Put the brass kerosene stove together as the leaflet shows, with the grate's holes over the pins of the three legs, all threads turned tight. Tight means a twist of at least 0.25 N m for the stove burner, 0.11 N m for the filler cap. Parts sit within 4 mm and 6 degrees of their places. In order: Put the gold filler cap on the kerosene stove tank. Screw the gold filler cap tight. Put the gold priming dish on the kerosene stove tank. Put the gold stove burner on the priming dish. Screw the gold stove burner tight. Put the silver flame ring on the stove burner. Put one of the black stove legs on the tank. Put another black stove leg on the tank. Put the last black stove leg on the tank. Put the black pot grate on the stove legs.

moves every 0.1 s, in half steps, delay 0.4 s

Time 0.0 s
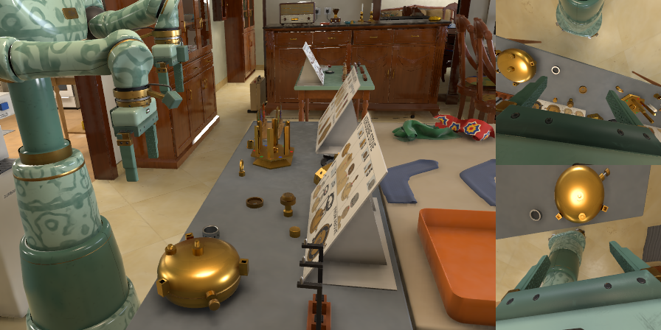C522 R446577439500600500487500401110e375514440 L453557509500600501512499599110e396512551

hold
R502498501
R515492502500496496500e507498488
R535484504502492489500e517496471
R553476505502488485500e528490452
R563470507503484483500e538484434
R563466502505482484500e546474420
R556468495503482488500e549464408
R538474483502484492500e548452398
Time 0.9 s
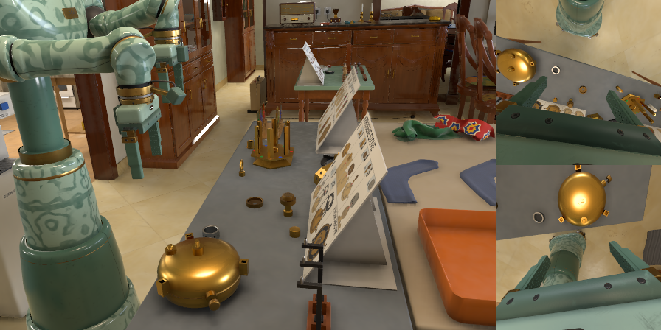C522 R450575440503600500490501400110e377514437 L453557509500600501512499599110e396512551

R518484462502488497500e542440392
R499492439502494504500e534430395
R481498417501502510500e526422399
R469500399499510513500e515420407
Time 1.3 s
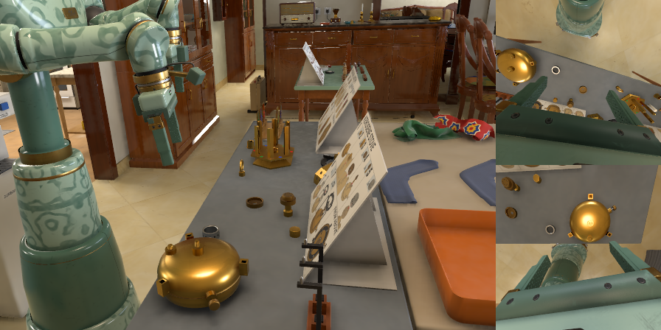C522 R463569441514599503503503400110e386509421 L453557509500600501512499599110e396512551

R459500391496516514500e505422420
R456496393496520514500e497428433
R459494404498522511500e492438447
R464494426499518509500e490454462
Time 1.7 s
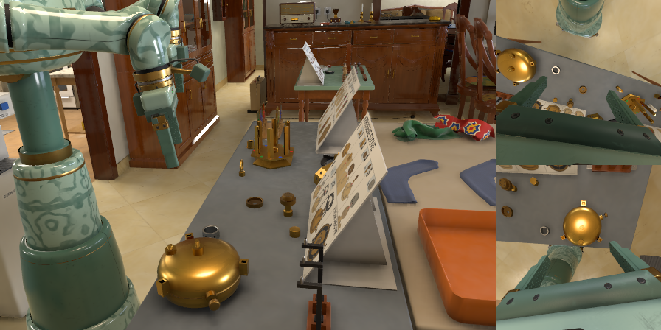C522 R464567429512599504508503400110e393494399 L453557509500600501512499599110e396512551

R474496450499514506500e493470475
R486498476
hold
hold
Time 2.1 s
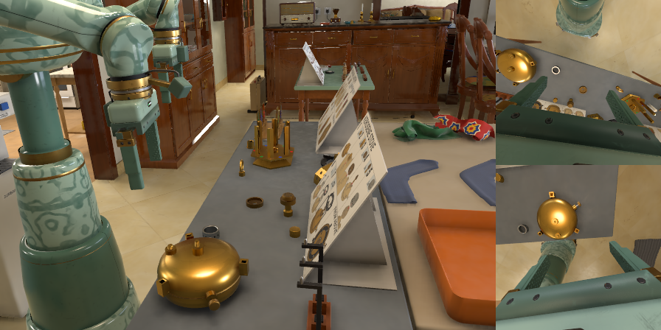C522 R455567407503600500494501400110e393479384 L453557509500600501512499599110e396512551

hold
L499498497
L501498487497504501500
L505500468494512499500e525494508
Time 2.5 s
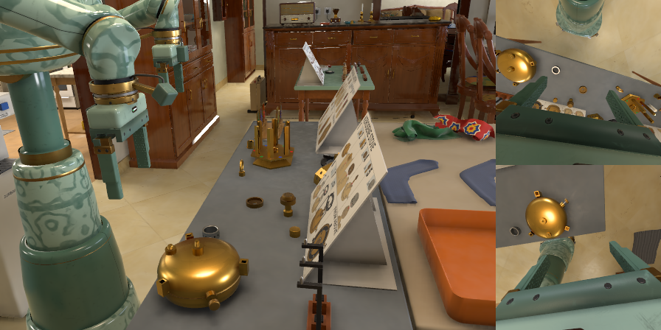C522 R451566400500600500487500401110e392475381 L453557509500600501512499599110e396512551

R500498500 L509502449491520499500e546488517
L508506442487526502500e562482520
L505514443488528505500e573476522
L506522457492526507500e584466526
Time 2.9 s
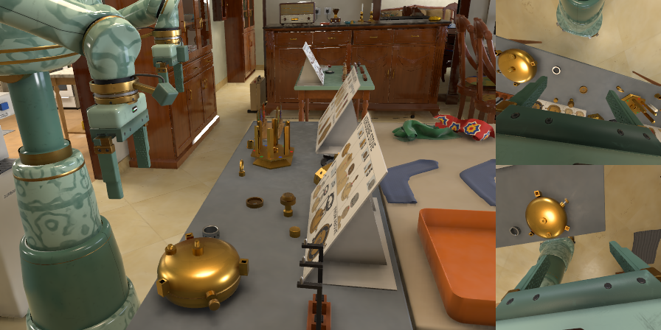C522 R451566400500600500487500401110e392475381 L454557507500600500513500599110e397512550

L515530483495522509500e590456532
L527538513500514512500e593446535
L546540548504504509500e589438538
L569536577506492506500e584432542
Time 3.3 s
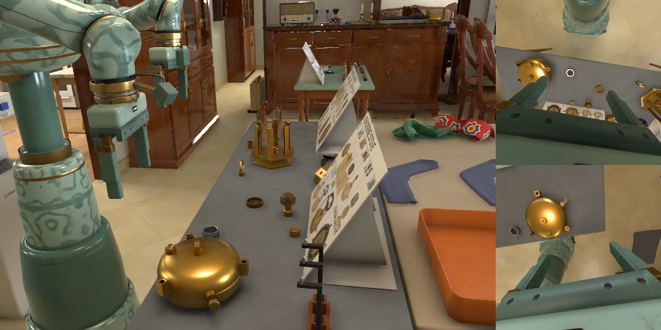C522 R451566400500600500488500401110e392475381 L455558496498600493531508595110e409508554

L589526601508482502500e575428542
L605512614509476496500e565428540
L610496613508474491500e552432537
L602486603504474489500e540440530
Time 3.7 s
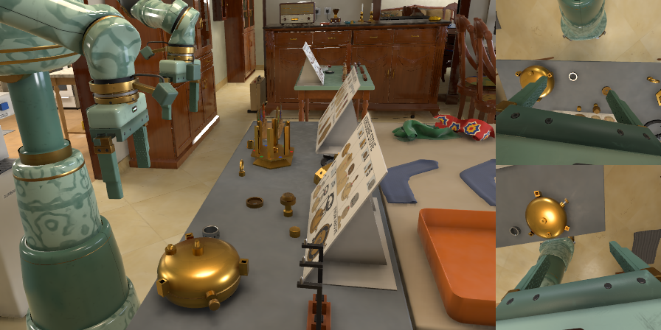C522 R451566400500600500488500401110e392475381 L461566497490599494540510591110e428497560

L586480587504478489500e528452523
L562480564503484490500e518466517
L533488535501490494500e510482510
hold
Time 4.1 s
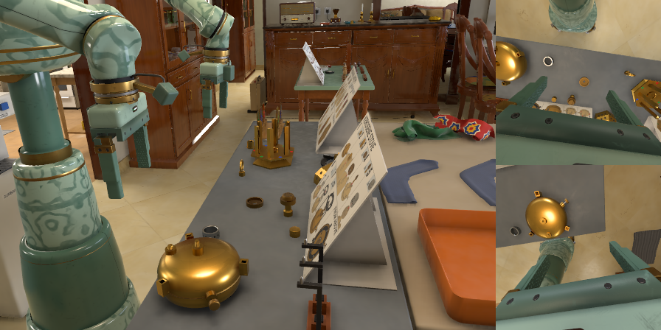C522 R452566400500600500488500401110e392475381 L482570519493600499525503597110e442483568

hold
hold
hold
L500500500
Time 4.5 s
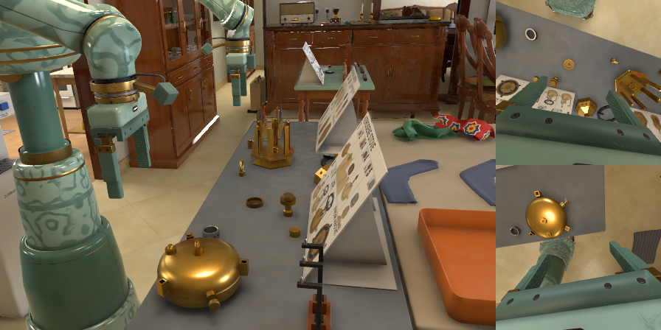C522 R452566400500600500488500401110e392475381 L495566533499600500513500599110e447475572

hold
hold
L498498499
Re499504497 Le503502506
hold
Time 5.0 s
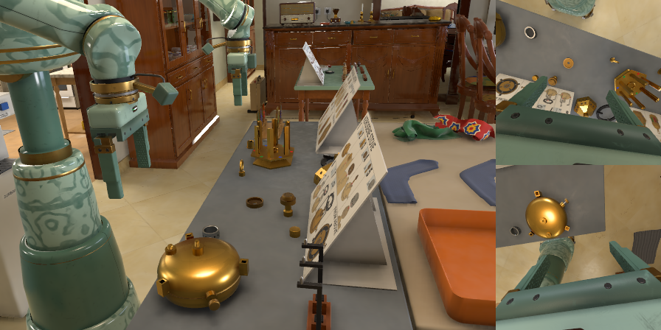C522 R452566400500600500488500401110e392475381 L496566533500600500512500599110e447475572

Re499506495 Le502506508
Re499506495 Le503506511
Re497508494 Le505508512
Re497508494 L499498502e505508512
Re497510494 Le505508512
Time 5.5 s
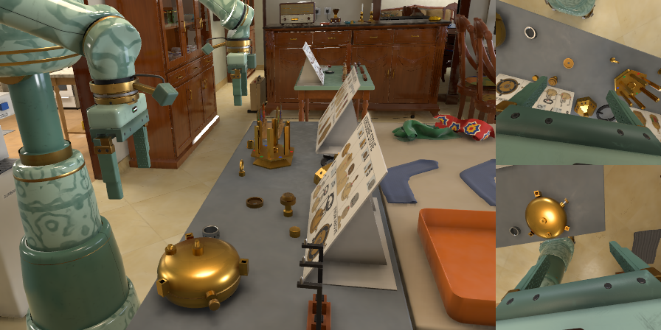C522 R451566400500600500487500401110e392476381 L495566533500600500513500599110e447475573

Re497512494 Le505510512
Re496514491 Le504512514
R498498499e496514491 Le505512515
Re496514491 L500498500e505514515
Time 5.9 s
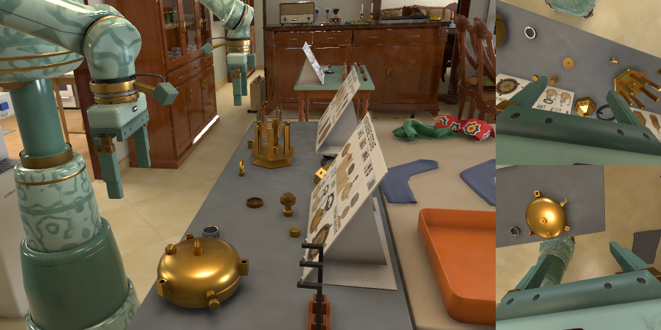C522 R452566400500600500488500401110e391477379 L495566533500600500512500599110e448477575

Re496516491 Le505514515
Re496518491 Le505516515
Re496518491 Le505516515
R500498500e496520491 Le505516515
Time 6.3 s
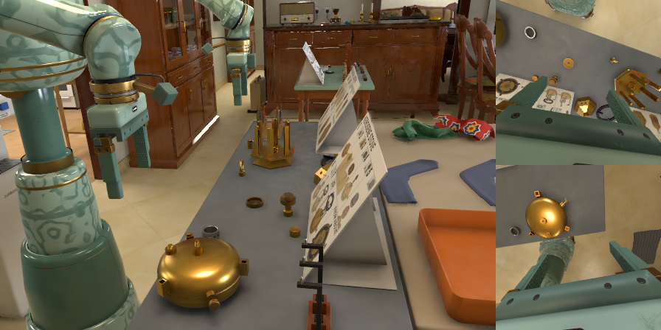C522 R451566400500600500488500401110e390480377 L496566533500600500513500599110e449479578

Re496522491 Le505518515
Re498522492 Le504518514
Re498522492 L499498502e504518514
Re498524492 Le505518512
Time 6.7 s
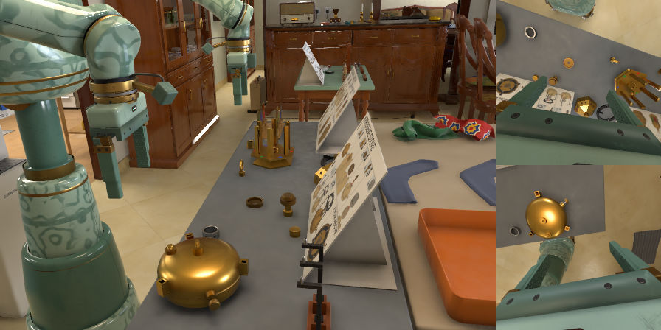C522 R451566400500600500488500401110e389484375 L496566533500600500512500599110e450483581

R499498502e498526492 Le505520512
Re498526492 Le505520512
Re498526492 Le506520510
Re497526494 Le504520509
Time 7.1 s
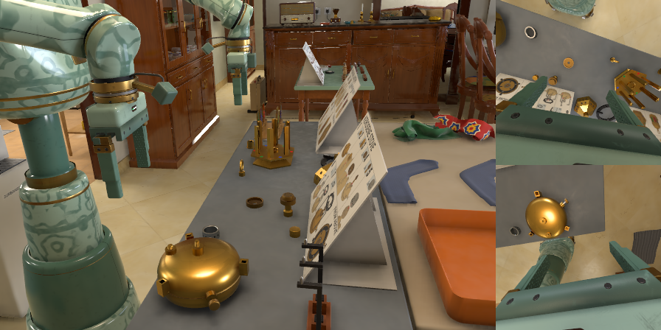C522 R452566400500600500488500401110e388488373 L496566533500600500512500599110e451486584

Re499524495 Le504518509
Re499524495 Le505518507
Re499526495 Le505520507
R500500500502502501500e499526495 Le505518507
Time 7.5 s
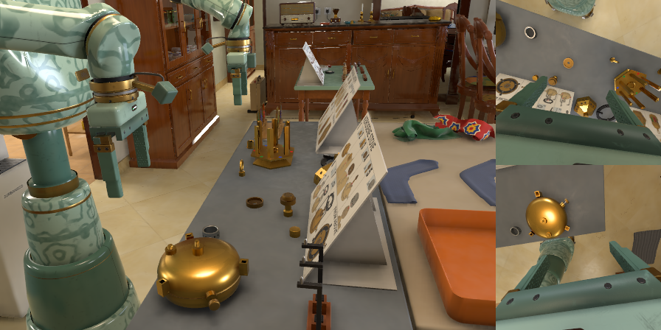C522 R452566400501600500488500401110e388494371 L496566533500600500512500599110e452491587

Re500526496 Le505520507
Re500526496 Le503520506
R497498501e500526496 Le504518505
Re500526496 Le504516505
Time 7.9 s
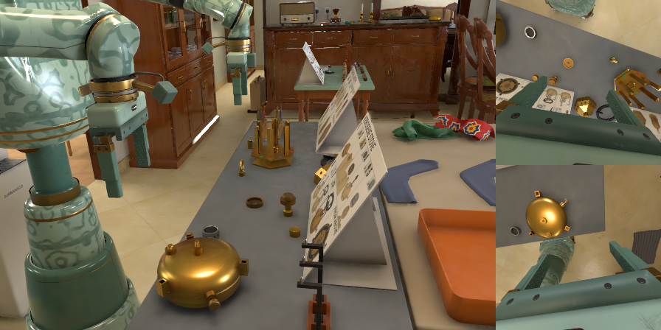C522 R452566400501600500488500401110e387499370 L496566533500600500513500599110e453495589

Re502526497 Le504518505
Re502524497 Le504518505
Re502524497 Le504516505
Re504526498 Le504516505
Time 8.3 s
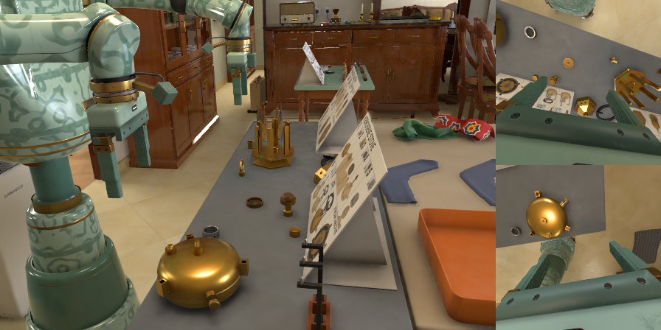C522 R452566400500600500487500401110e387505369 L496566533500600500513500599110e454499591

Re504526498 Le504518505
Re504526498 Le504518505
Re504528498 Le505518503
Re504528498 L499500502e505516503
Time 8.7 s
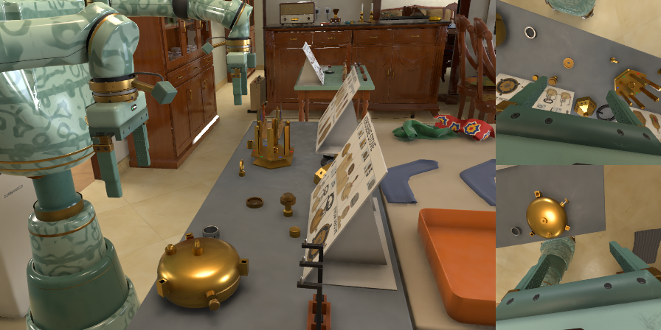C522 R451566400500600500487500401110e387510368 L496566533500600500513500599110e454502592

Re505526499 Le505516503
Re505526499 Le504516505
R499502502e506526497 Le503516502
Re508528498 Le506518501
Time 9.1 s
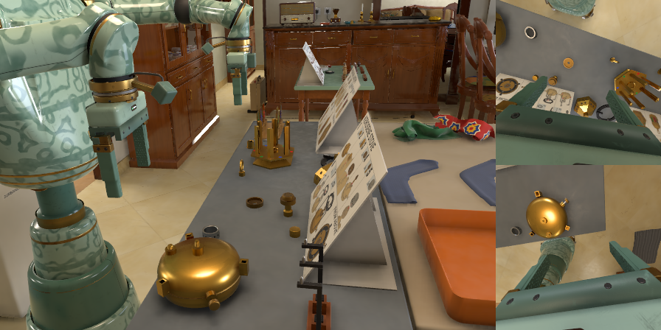C522 R451566400500600500487500401110e387516367 L496566533500600500513500599110e455506593

Re508528498 Le504518500
Re505524499 L498500499e504514500
R498500499e505518499 Le503510499
Re505516499 Le503510499
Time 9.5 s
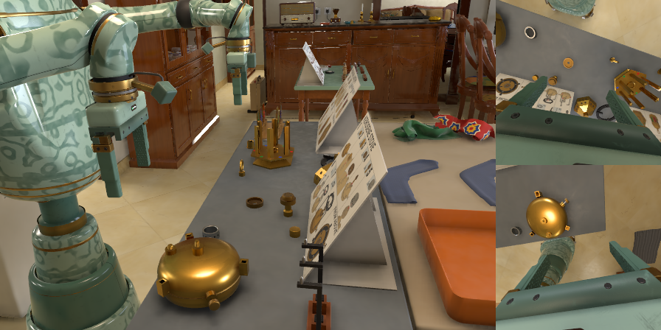C522 R451566400500600500487500401110e388522367 L496566533500600500513500599110e456510594

L499502502
Re504512500 Le503510499
Re504514500 Le504508500
Re505512499 Le504510498
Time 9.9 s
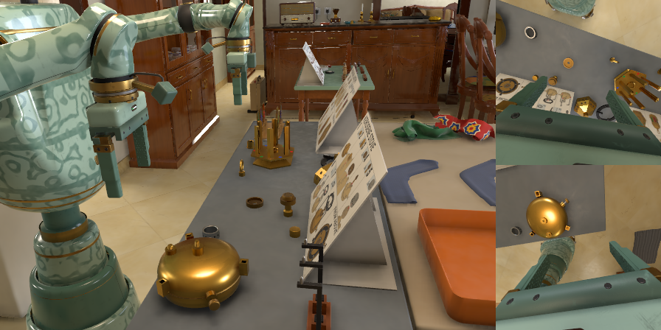C522 R452566400500600500487500401110e390527366 L496566533500600500513500599110e457513594

L500500500
hold
R497500501
hold
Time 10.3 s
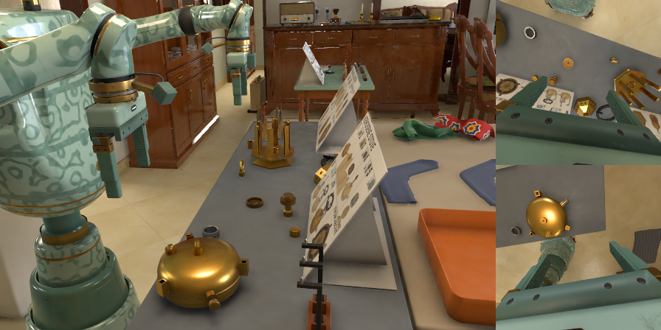C522 R451566400500600500487500401110e391529366 L495566533500600500513500599110e457515594

hold
hold
L502522497500500500460
L503548495500500500460
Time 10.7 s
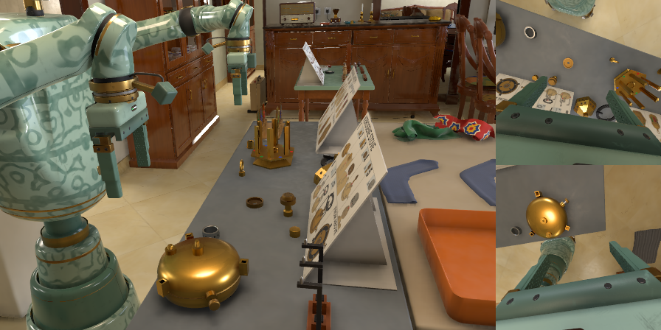C522 R451566400500600500487500401110e391530366 L496566533500600500513500599110e457515594

L508572493501500498463
L510586490
L512598488500500500500
L512602488
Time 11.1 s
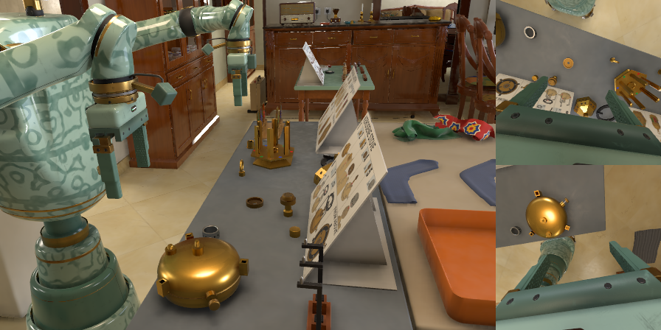C522 R451566400500600500487500401110e391530366 L496568533500600500513500599093e458516594

L513602486
L512602488
L512596488
L510588490
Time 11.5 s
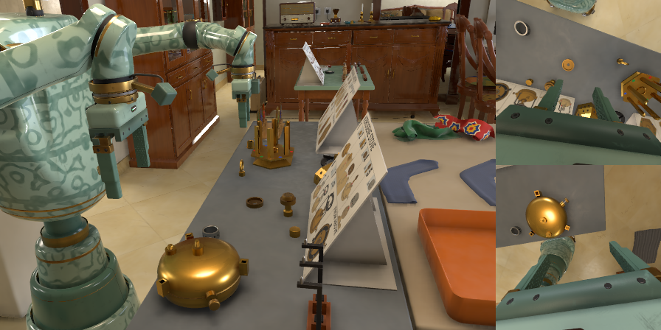C522 R451566400500600500487500401110e391530366 L498586531500600500512500599056e460527592

L508568491
L504548493
L502524497
hold
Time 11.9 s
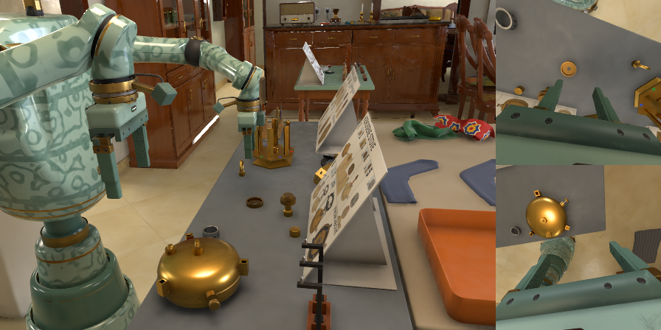C522 R451566400500600500487500401110e391530366 L501608529499600501513499599056e461540587

hold
hold
hold
hold
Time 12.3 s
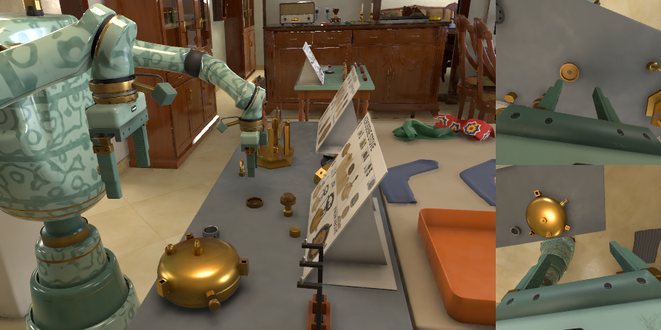C522 R451566400500600500487500401110e391530366 L502619527500600501513500599056e461546583

B502497499
B506492498
B511486496
B516480495
B519476494
B521473492
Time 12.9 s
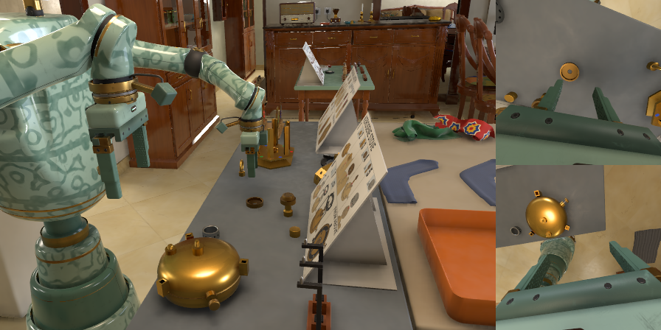C522 R451566400500600500487500401110e391530366 L502619527500600500513500599056e461546583

B523470491
B525468491
B525467492
B524468492
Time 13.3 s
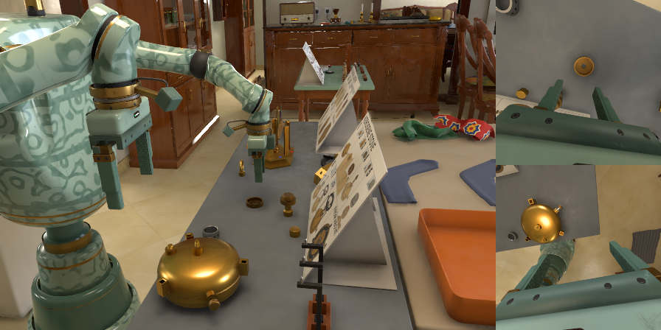C522 R455566390500600500486500401110e394530357 L508619516500600500514500599056e467546573

B523470492
B521474493
B518478494
B514482495
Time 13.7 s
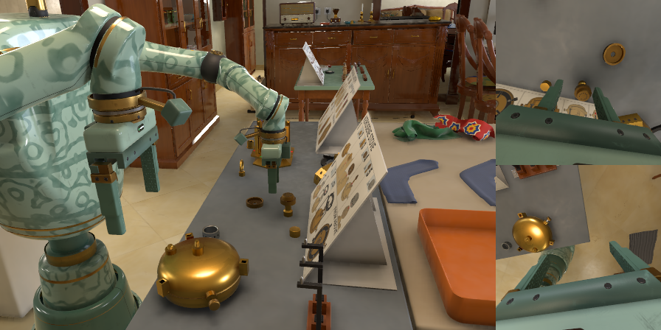C522 R461566373500600500483500401110e399530341 L517619497500600500517500599056e478546556

B509488496
B504494498
hold
hold
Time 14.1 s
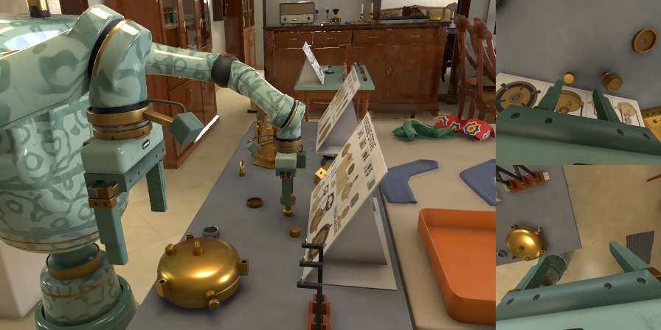C522 R466566358500600500481500402110e403530328 L524619482500600501519500598056e486546541

hold
hold
hold
hold
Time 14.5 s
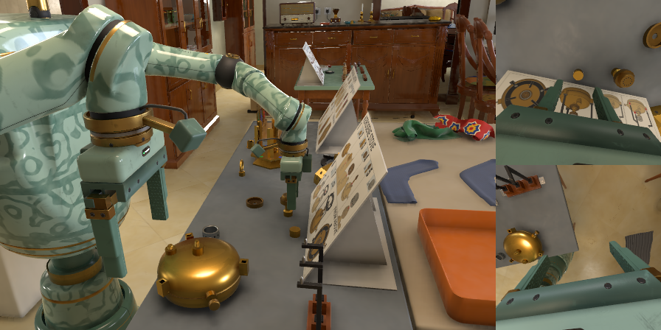C522 R466566354500600500480500402110e404530324 L526619477500600500519500598056e489546536

L500522500
L500544500
L500550500
L500540500
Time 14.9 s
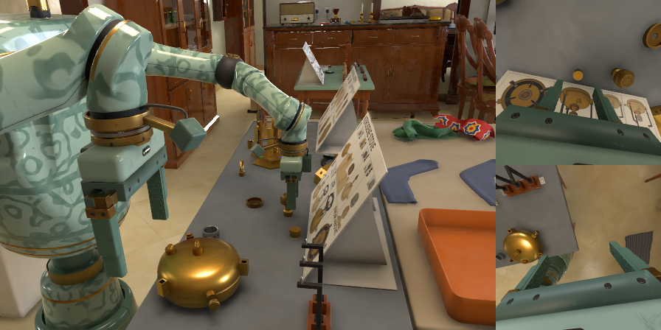C522 R466566354500600500480500402110e404530324 L526619477500600500519500598056e489546536

L500524500
hold
hold
hold
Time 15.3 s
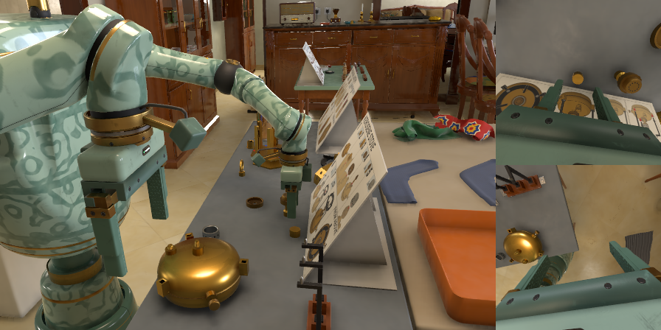C522 R466566354500600500480500402110e404530324 L526626477500600500519500598056e488550534

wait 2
L500510500
L502522501
L503526499
L503526499498500499500
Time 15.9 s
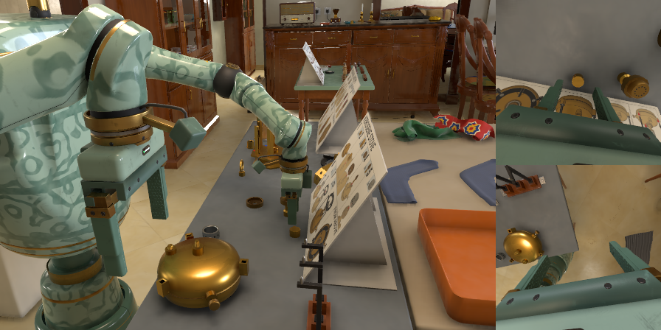C522 R466566354500600500480500402110e404530324 L526629477500600500519500598056e487552534

L500530500
L500532500
L500524500
L498514499
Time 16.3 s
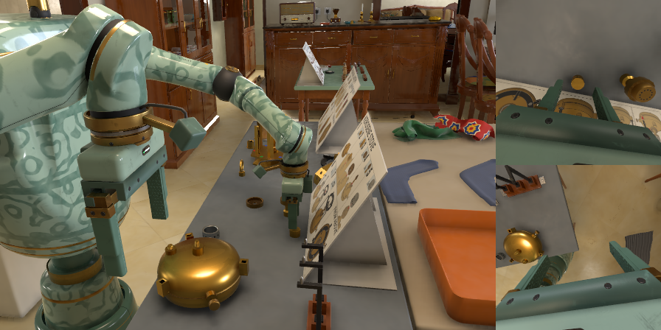C522 R466566354500600500480500402110e404530324 L526633477500600500519500598056e487554532

L500508500
hold
L500502500
L500500500500500500460
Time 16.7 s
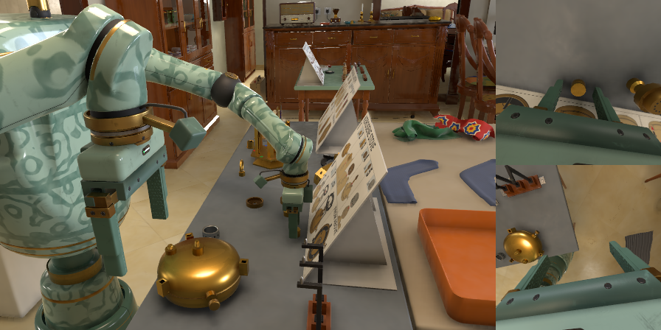C522 R466566354500600500480500402110e404530324 L527639477500600500519500598056e486558530

L499500502500500500460
L499498502500500500461
hold
hold
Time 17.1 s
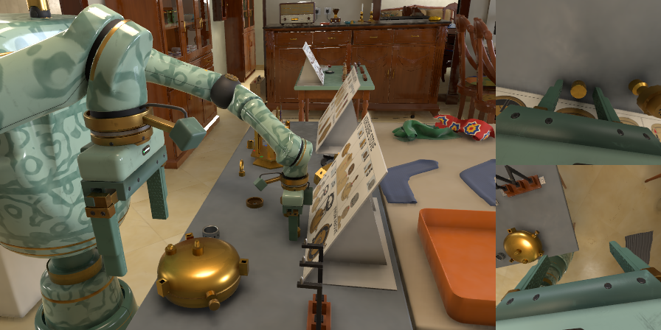C522 R466566354500600500480500402110e404530324 L527641477500600500519500598056e486559530

hold
L498474499
L497448498
L484426491
L467420481
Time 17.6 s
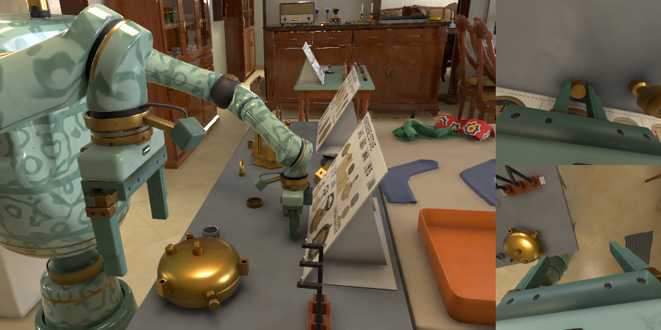C522 R466566354500600500480500402110e404530324 L527641477500600500519500598027e486559530

L442434461502502501500
L417456445502504501500
L404466435501506503500
L404468435
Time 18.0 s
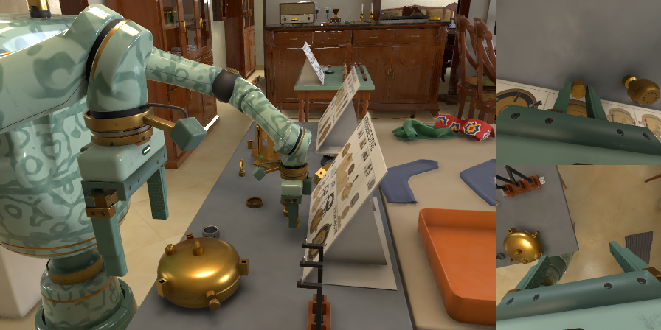C522 R466566354500600500480500402110e404530324 L525631476501600499519500598027e487554533

L404468435499504502500
L403468436500504500500
L403468436500504500500
L403468436499504502500
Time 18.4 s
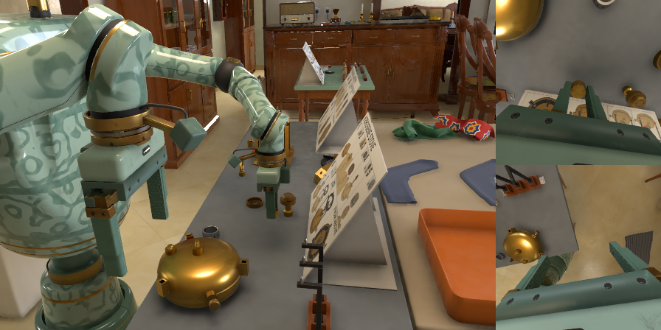C522 R466566354500600500480500402110e404530324 L510620466501600500522500598027e489548532

L401474435501504503500
L404480435502504501500
L407496437500506500500
L415508444
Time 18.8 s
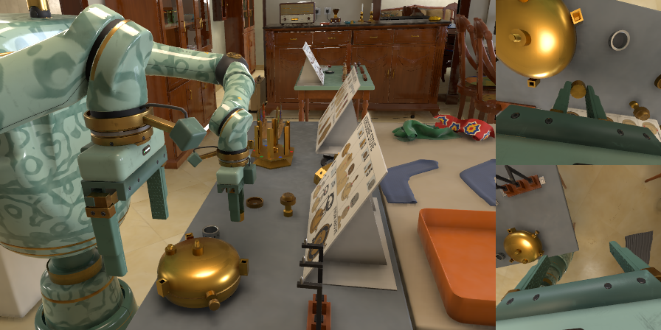C522 R466566354500600500480500402110e404530324 L490613452501600500524500597027e491544522

L433516456499502502500
L454514471499502502500
L476508486
L491502495
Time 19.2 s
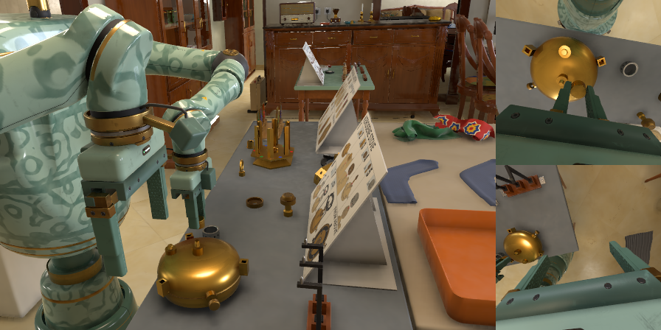C522 R466566354500600500480500402110e404530324 L469610438501600501528499596027e490540505

hold
hold
hold
L498502503
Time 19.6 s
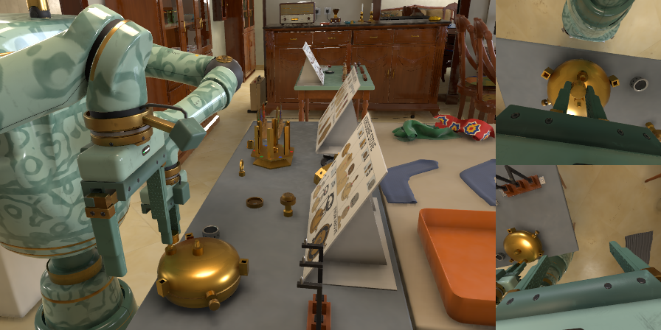C522 R466566354500600500480500402110e404530324 L459612431500600500529500596027e487542495

L496506507
L496508507
L498508508
L498508508
L496508507498500499500
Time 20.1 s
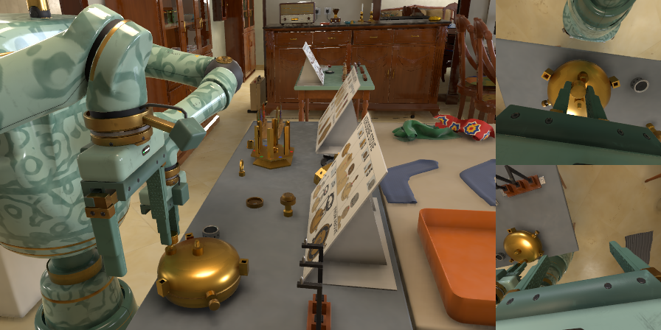C522 R466566354500600500480500402110e404530324 L458613431500600500529500596027e487543495

L496508507
L497508505
L498510503
L497510501
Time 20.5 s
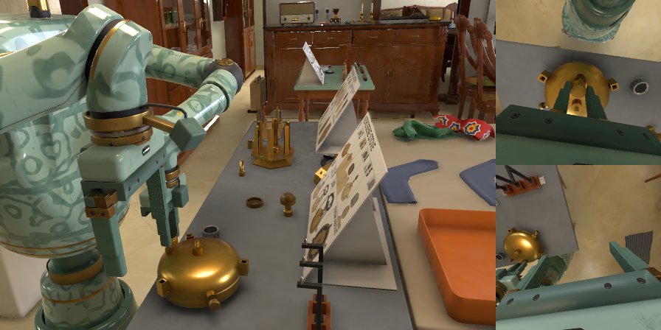C522 R466566354500600500480500402110e404530324 L458615433500600500529500596027e487544496

L498510499
L500510500
L500500500
hold
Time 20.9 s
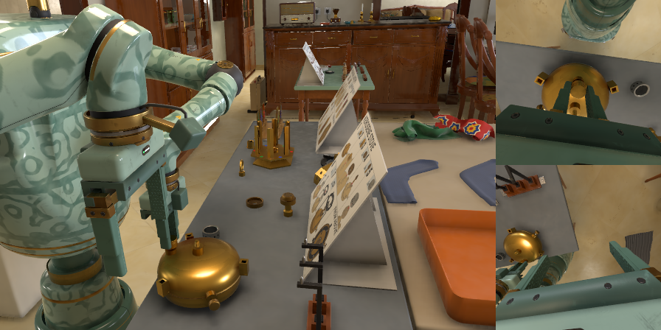C522 R466566354500600500480500402110e404530324 L457617433500600499529501596027e487545497

hold
hold
hold
hold
